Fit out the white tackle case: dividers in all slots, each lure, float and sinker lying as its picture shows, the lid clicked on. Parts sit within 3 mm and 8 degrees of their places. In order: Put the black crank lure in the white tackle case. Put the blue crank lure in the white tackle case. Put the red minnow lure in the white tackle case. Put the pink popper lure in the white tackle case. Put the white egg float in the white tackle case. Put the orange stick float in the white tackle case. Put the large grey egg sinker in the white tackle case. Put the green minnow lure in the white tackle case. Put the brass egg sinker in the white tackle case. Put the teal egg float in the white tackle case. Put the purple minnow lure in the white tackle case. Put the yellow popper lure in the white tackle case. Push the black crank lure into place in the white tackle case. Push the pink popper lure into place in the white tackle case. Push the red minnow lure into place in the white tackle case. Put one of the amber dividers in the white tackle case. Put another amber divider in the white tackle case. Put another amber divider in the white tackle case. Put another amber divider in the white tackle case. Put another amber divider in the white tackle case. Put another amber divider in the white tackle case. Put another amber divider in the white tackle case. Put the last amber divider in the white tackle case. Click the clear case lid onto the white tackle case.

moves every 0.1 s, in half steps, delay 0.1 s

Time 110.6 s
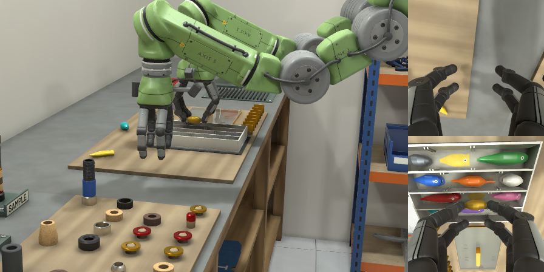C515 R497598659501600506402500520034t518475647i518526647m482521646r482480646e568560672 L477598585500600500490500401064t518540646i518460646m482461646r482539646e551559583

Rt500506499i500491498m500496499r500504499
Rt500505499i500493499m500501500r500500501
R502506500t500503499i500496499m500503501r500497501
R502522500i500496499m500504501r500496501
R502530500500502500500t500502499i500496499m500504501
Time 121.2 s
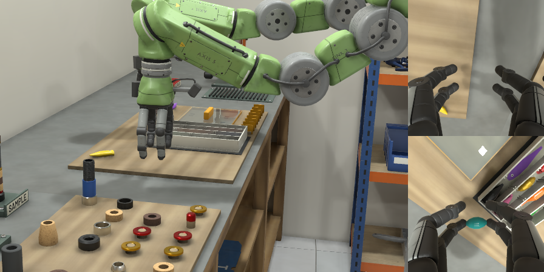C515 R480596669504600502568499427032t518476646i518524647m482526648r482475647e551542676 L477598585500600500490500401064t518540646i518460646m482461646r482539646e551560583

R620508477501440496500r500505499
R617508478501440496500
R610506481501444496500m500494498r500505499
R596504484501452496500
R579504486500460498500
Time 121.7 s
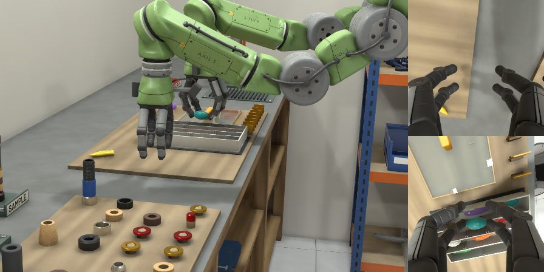C515 R509597665503600505595499468032t518476646i518524647m482525647r482475647e580548676 L477598585500600500490500401064t518540646i518460646m482461646r482539646e551560583

R557506490500470498500r500506498
R536504493498482498500m500494498
R517502497498492498500
R506500499500498498500m500493498r500506498
hold
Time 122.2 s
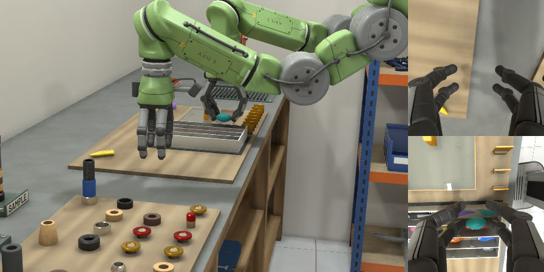C515 R515598664503600505598498480032t518476646i518524647m482525646r482475647e588548677 L477598585500600500490500401064t518540646i518460646m482461646r482539646e550560583

Rr500507498
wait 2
R500500500m500493499
Rm500492499r500508499
Rr500508498
R502500500m500492498
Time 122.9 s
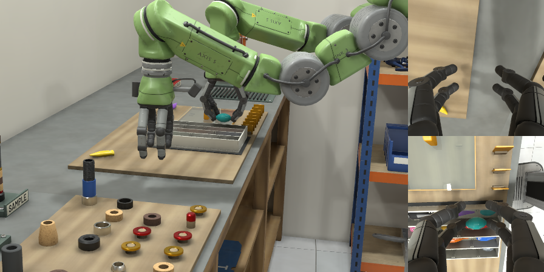C515 R515598663503600505598498480032t518476646i518524647m482525647r482475647e587548677 L477598585500600500490500401064t518540646i518460646m482461646r482539646e551560583

hold
Rr500508498
R502500500m500491498
R502512502500502500500r500509498
R502526502500504500500m500491497
R502530500500504500500
R502528500
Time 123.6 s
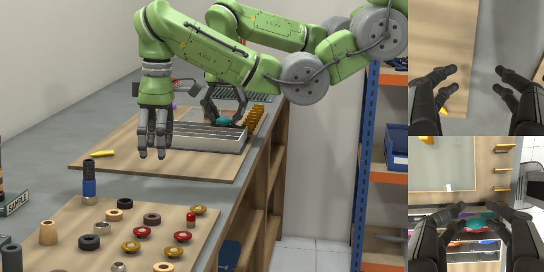C515 R515603664504600505597497478032t518476646i518524647m482525647r482475647e587551677 L477598585500600500490500401064t518540646i518460646m482461646r482539646e551560583

R502522500
R502518500r500510498
R502510500
Rm500491498
R502500500r500510497
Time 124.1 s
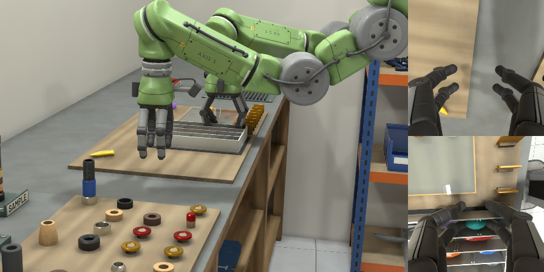C515 R515607664504600505597498477032t518476646i518524647m482525647r482475647e588553677 L477598585500600500490500401064t518540646i518460646m482461646r482539646e551560583

hold
Rm500490497r500511497
hold
Rt500495501i500506500m500495498r500505498
Rm500496498r500504498
Rt500496500i500504500m500497498r500503498
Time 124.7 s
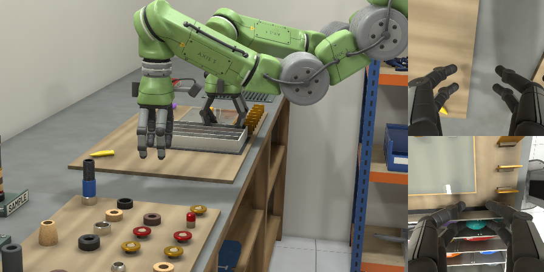C515 R515607664504600505597498477038t518473647i518527647m482525646r482475647e588553677 L477598585500600500490500401064t518540646i518460646m482461646r482539646e551560583

Rm500497499r500502498
Rm500498499r500502499
Rm500499499r500501499
R502498500498500498500r500501500
R502496500498500491500m500499500r500499500
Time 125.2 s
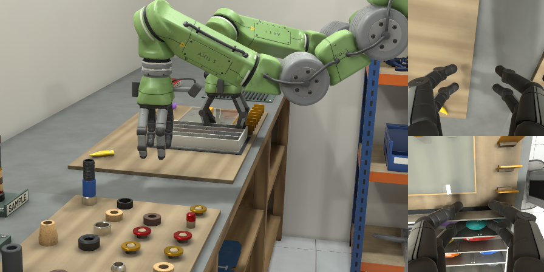C515 R515607664504600505597497478042t518471647i518529647m482526645r482474645e587553677 L477598585500600500490500401064t518540646i518460646m482461646r482539646e551560583

R504494499497500485500m500500501
R506494499495500476500m500501501
R506492499492500470500m500502501r500499501
R506490499491498467500r500498501
R507490497493498468500m500502500r500498501
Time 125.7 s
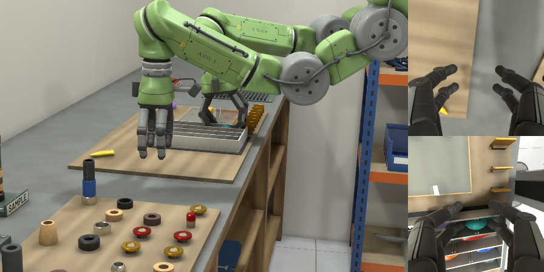C515 R517606663524597501595476478042t518471647i518529647m482527646r482472646e576546676 L477598585500600500490500401064t518540646i518460646m482461646r482539646e551560583

R509490498494500470500
R510492500495500476500
R515494499495500485500
R517498497497500493500
R519500498
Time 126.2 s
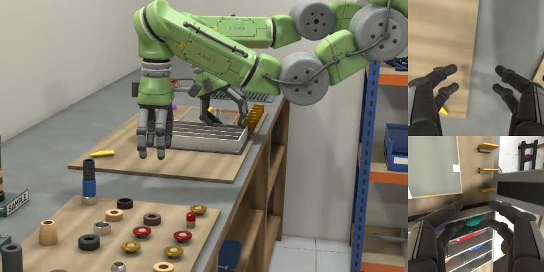C515 R519604663545589496587455481042t518471647i518529647m482529646r482471647e568539676 L477598585500600500490500401064t518540646i518460646m482461646r482539646e551560583

R517498497
R509498498
R502492500
R498478502
R498464502
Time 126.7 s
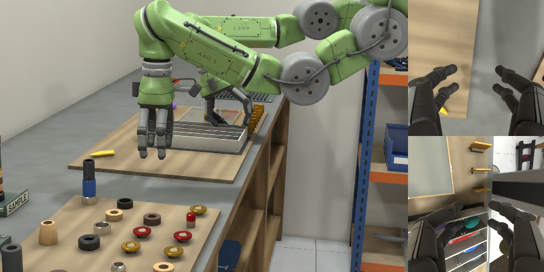C515 R522602662545589496587455481042t518471647i518529647m482529646r482471647e570537676 L477598585500600500490500401064t518540646i518460646m482461646r482539646e551560583

R500460500
R502468500500500498500
R502484500
hold
hold
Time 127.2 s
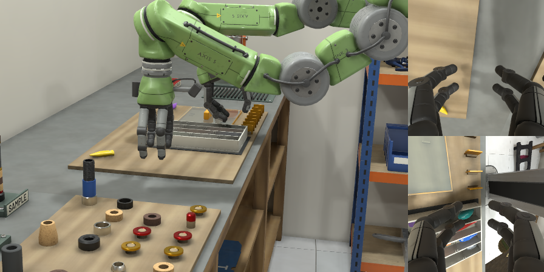C515 R521595662545589496587455481042t518471647i518529647m482529646r482471647e569532676 L477598585500600500490500401064t518540646i518460646m482461646r482539646e551560583

hold
hold
hold
hold
hold
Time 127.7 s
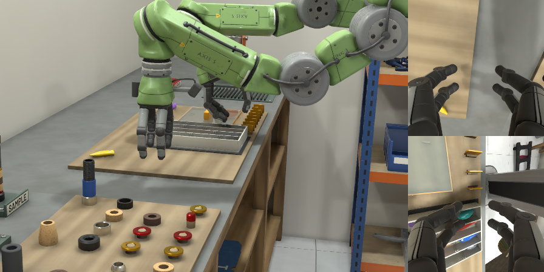C515 R521595662546589497587455481042t518471647i518529647m482529646r482471647e569532676 L477598585500600500490500401064t518540646i518460646m482461646r482539646e551560583

hold
R502498500500510502500t500501500i500499500m500499500r500501500
R502498500499524504500t500506500i500493500m500494500r500507500
R503500503500540508500t500512500i500488500m500489500r500512500
R503502503502554511500t500512500i500488500m500489500r500512500
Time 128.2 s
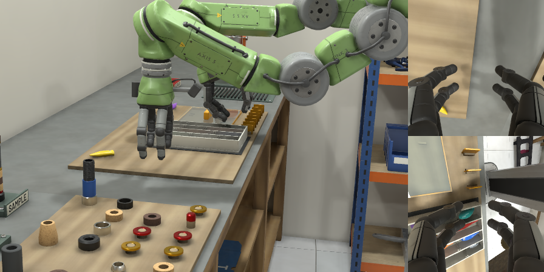C515 R521595662541590489584457466030t518477647i518523647m482524646r482477647e572536677 L477598585500600500490500401064t518540646i518460646m482461646r482539646e551560583

R503502503504568511500t500512500i500487500m500488500r500512500
R505502503503578513500t500502499i500497499m500498499r500503499e554558514 Le498498500
R505500503505584513500t500502499i500496498m500496499r500504498e561552509 Le498496500
R502500500508586512500t500503500i500497500m500496500r500503500
R502500498510588508500t500503501m500497501
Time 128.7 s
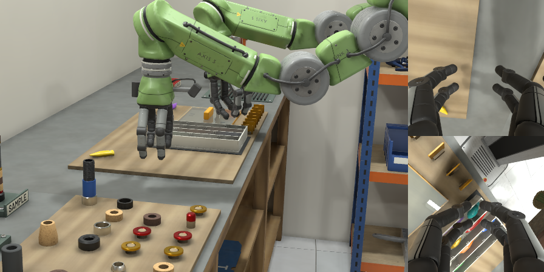C515 R521596662518594473550467420011t518486646i518513646m482515646r482487646e587551680 L477598585500600500489500401064t518540646i518460646m482461646r482539646e551559583

R502500498513588507500t500503501m500497501r500502501e551542499 Le498498500
R500500498513586507500t500502499i500497499m500497499r500503499
R500500498513586505500t500501500i500499500m500498500r500501500
R502502498514588501500
R500502498515588499500
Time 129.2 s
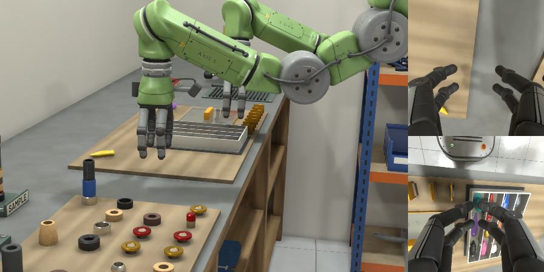C515 R520597662492598481475479405004t518490646i518510646m482511646r482490646e599562680 L477598585500600500490500401064t518540646i518460646m482461646r482539646e551559583

R498502498515586497500
R498502498513586495500
R501502496512586492500
R500500498510584490500e472488490
R498500498508574491500
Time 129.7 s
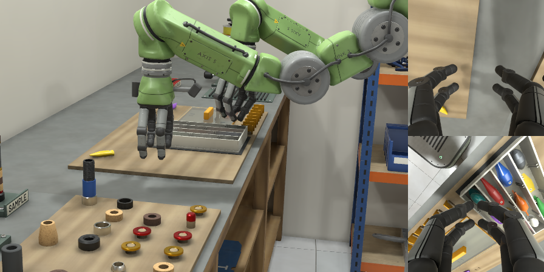C515 R520598662490599503413493452005t518489647i518510647m482510647r482490647e595563678 L477598585500600500490500401064t518540646i518460646m482461646r482539646e551559583

R498502498506560491500e475474493 Le500500500
R500502500504546493500
R502498500503532497500
R502500500500516498500
hold
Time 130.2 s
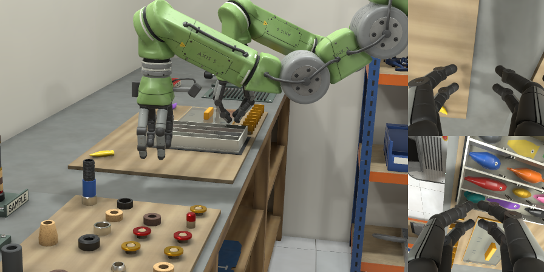C515 R520598662499599510400500495005t518489647i518510647m482510647r482490647e591559677 L477598585500600500490500401064t518540646i518460646m482461646r482539646e551559583

hold
hold
R504512501 Le494510501
R504524501e504514501
R502522500e504510501
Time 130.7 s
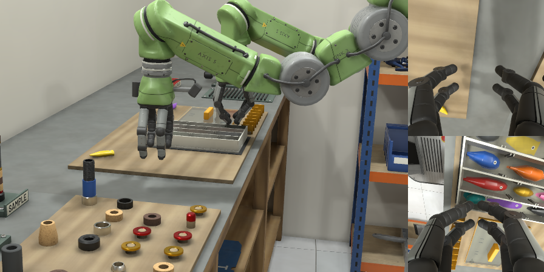C515 R520601662500600510400500496005t518489647i518510647m482510647r482490647e591561677 L477598585500600500489500401064t518540646i518460646m482461646r482539646e550560583

R500512500e502504500
R504506501500504502500
R506502499500508500500i500501500
R506502499500508500500
R506502499500508500500
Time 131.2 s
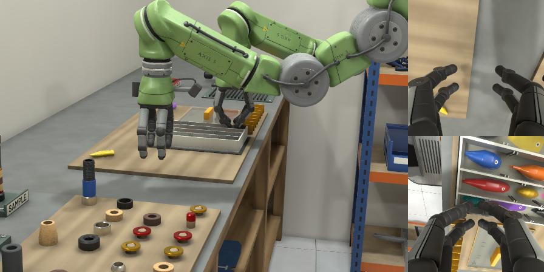C515 R520603662499600510400499501005t518490647i518511646m482510647r482490647e592561677 L477598585500600500489500401064t518540646i518460646m482461646r482539646e550560583

R508502500500510500500
R508502500500510500500
R508502500500508498500
R508502500500508498500i500500501
R506502499500510500500
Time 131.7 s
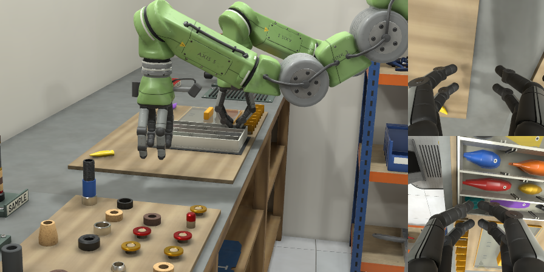C515 R522603662501600510400500509005t518489647i518511646m482510647r482490647e592561677 L477598585500600500490500401064t518540646i518460646m482461646r482539646e550560583

R506502499500510500500
R508502500500510500500
R508502500502510500500
R508502500502508500500
R506502499500508498500
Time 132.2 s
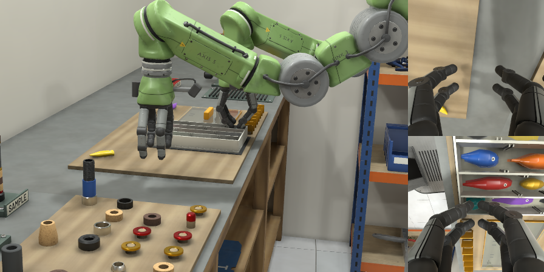C515 R523603661501599510402499518005t518489647i518511647m482510647r482490647e593562677 L477598585500600500490500401064t518540646i518460646m482461646r482539646e550560583

R506496501
R504490501500502500500
R502480500e500478500 Le498502500
R502474500
R502482500
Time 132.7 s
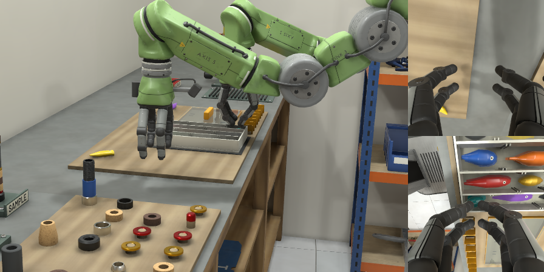C515 R523599661502599510402500520005t518489647i518511647m482510647r482490647e593558677 L477598585500600500490500401064t518540646i518460646m482461646r482539646e550561583

hold
R502498500
hold
R502498502
R502500511494500501500
R502500521489500502500
R501502525487500503500e512502509 Le498502500
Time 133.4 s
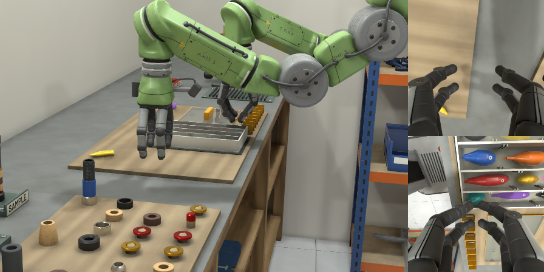C515 R523598664501600506402500520005t518489647i518511647m482510647r482490647e594558678 L477598585500600500490500401064t518540646i518460646m482461646r482539646e550561583

R501502523487500503500e511498506
R501500515
hold
hold
hold
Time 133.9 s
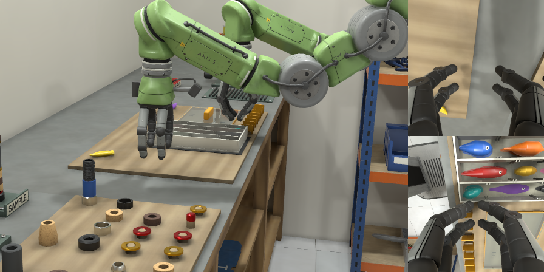C515 R523599667500600500402500520005t518489647i518511647m482510647r482490647e596558679 L477598585500600500490500401064t518540646i518460646m482461646r482539646e550561583

hold
R500498500t500498500i500502499m500503500r500497500
R498498502t500492500i500508499m500508500r500492500
R496498501502500502500t500487500i500513500m500513500r500487500
R494498501t500484500i500517500m500516500r500483500
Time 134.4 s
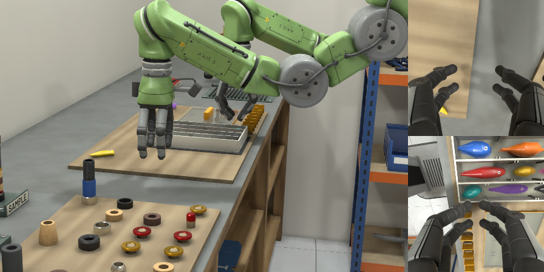C515 R522599667499600500402499520020t518482647i518517646m482517647r482483647e595558679 L477598585500600500490500401064t518540646i518460646m482461646r482539646e550561583

R492496500502500502500t500483500i500518500m500518500r500482500
R492496500503500503500t500483500i500518500m500519500r500482500
R490498500t500483500i500518500m500519500r500482500
R490498500503500503500t500483500i500518500m500518500r500482500
R487496501t500483500i500519500m500518500r500481500
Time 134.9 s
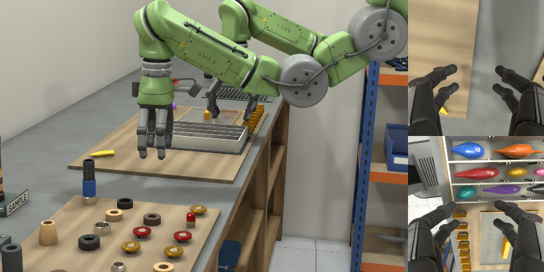C515 R518598667497600503402496520080t518451647i518548647m482548647r482452647e593558679 L477598585500600500490500401064t518540646i518460646m482461646r482539646e550561583

R485496501503500503500t500482500i500519500m500518500r500482500
R484496501503500505500t500483499i500518499m500518499r500482499
R484496501505500505500t500485500i500517499m500517499r500483499
R482494500505500505500t500492500
R484496501503500503500t500495500
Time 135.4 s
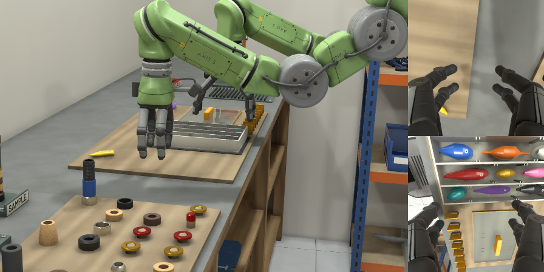C515 R514597667494600507402493520126t518428647i518573646m482573646r482427646e589559678 L477598585500600500490500401064t518540646i518460646m482461646r482539646e550561583

R484496501503500503500t500496499
R486496499503500503500t500498499
R486496499503500505500
R487496501503500505500t500501500
R489496502503500503500
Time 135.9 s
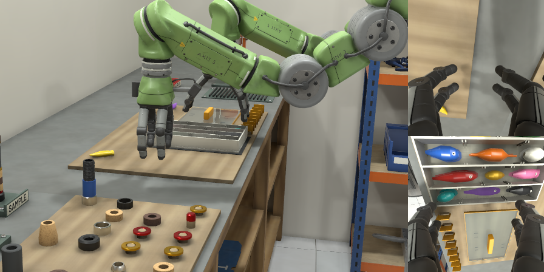C515 R509596667491599510403489519126t518426646i518574646m482574646r482426646e586559677 L477598585500600500490500401064t518540646i518460646m482461646r482539646e550561583

R492496500
R494498501502500502500
R494498501
R494498501502500502500
R496498501
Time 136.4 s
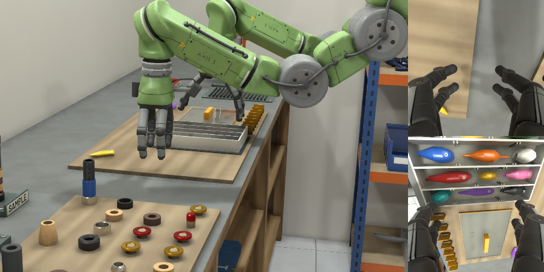C515 R506596667489599512403487519126t518426646i518574646m482574646r482426646e584559676 L477598585500600500490500401064t518540646i518460646m482461646r482539646e550561583

R500498500502500500500
hold
hold
R502512500
R502522500
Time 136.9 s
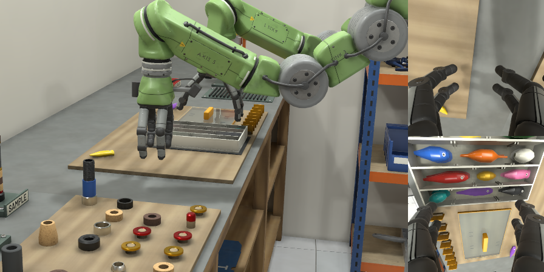C515 R506597667489599513403487519126t518426646i518574646m482574646r482426646e584559676 L477598585500600500490500401064t518540646i518460646m482461646r482539646e550561583

R502520500
R502512500
R501504496
R502500492
R500500490
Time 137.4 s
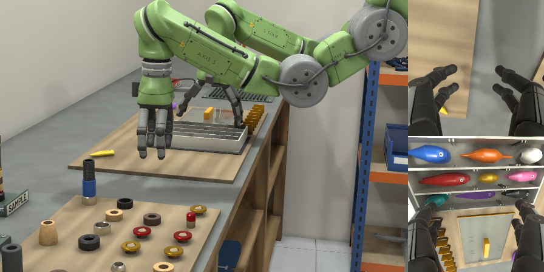C515 R506600666489599512403487519126t518426646i518574646m482574646r482426646e584561676 L477598585500600500490500401064t518540646i518460646m482461646r482539646e550561583

R500500490
R501494494
R500488500t500500501
R502480500
R504476501
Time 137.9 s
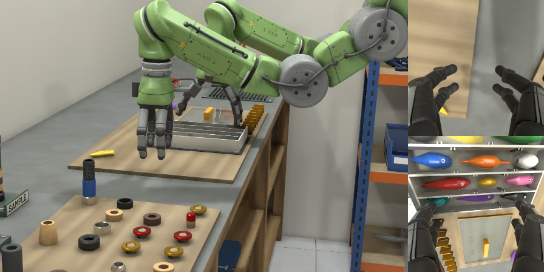C515 R506597664489599512403487519126t518426647i518574646m482574646r482426646e584560675 L477598585500600500490500401064t518540646i518460646m482461646r482539646e550561583

R502484500
R502494500
hold
hold
R510504502
R516510503
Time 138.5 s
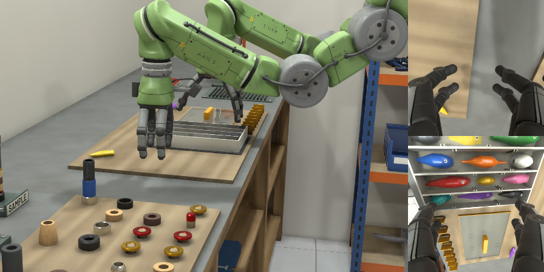C515 R506596664489599512403487519126t518426647i518574646m482574646r482426646e584559675 L477598585500600500490500401064t518540646i518460646m482461646r482539646e550561583

R511514504
R505516503
R502514500
R500510500
R496504501
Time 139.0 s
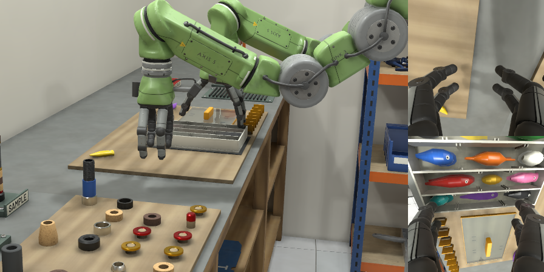C515 R508600665489599513403487519126t518426647i518574646m482574646r482426646e586561676 L477598585500600500490500401064t518540646i518460646m482461646r482539646e550561583

R493498505
R495494505
R500488502
R502480500
R504476501
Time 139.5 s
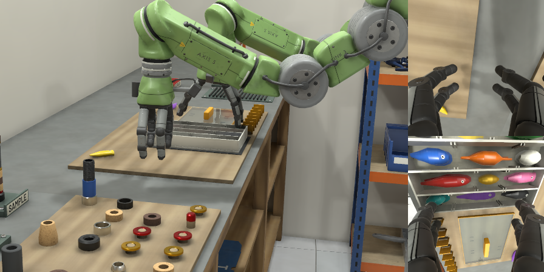C515 R506598666489599512403487519126t518426647i518574646m482574646r482426646e584560676 L477598585500600500490500401064t518540646i518460646m482461646r482539646e550561583

R502484500
hold
hold
R502498500
R504500501
R511506498
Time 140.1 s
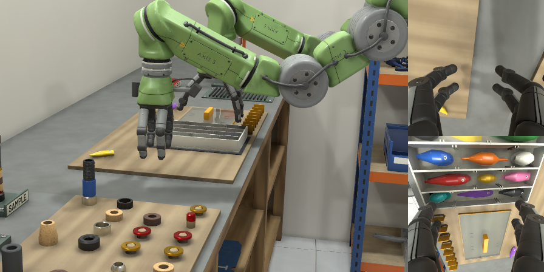C515 R506596666489599512403487519126t518426647i518574646m482574646r482426646e584559676 L477598585500600500490500401064t518540646i518460646m482461646r482539646e550561583

R515512497
R511516498
R504518499
R502514500
R500508500
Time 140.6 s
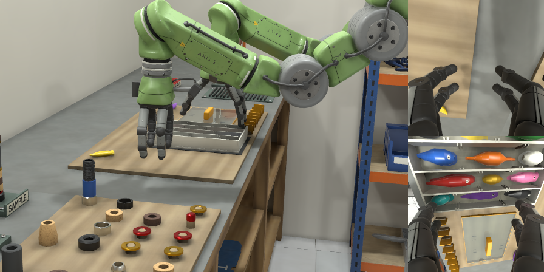C515 R508600665490599513403487519126t518426647i518574646m482574646r482426646e586561676 L477598585500600500490500401064t518540646i518460646m482461646r482539646e550561583

R498502502
R495500505
R497494505t500501500
R500488502
R502480500
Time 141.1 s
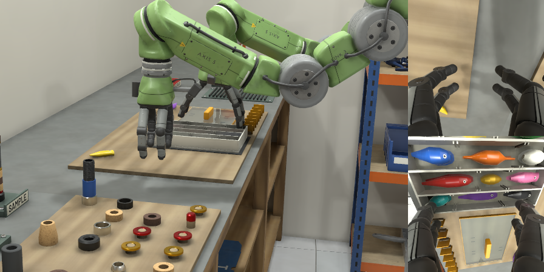C515 R507599666490599512403487519126t518426647i518574646m482574646r482426646e585561676 L477598585500600500490500401064t518540646i518460646m482461646r482539646e550561583

R502474500
R502482500
hold
R502498500
hold
Rt500503500i500496500m500496500r500504500
